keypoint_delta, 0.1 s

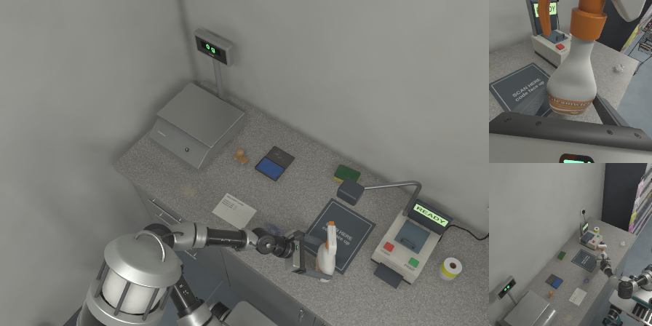R 200 1451 537, 80 60 -3, -4 0 -100, 103. Camera 1566, -5 84 55, 100 6 0

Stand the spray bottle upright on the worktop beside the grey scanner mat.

R519503479519498444471499472
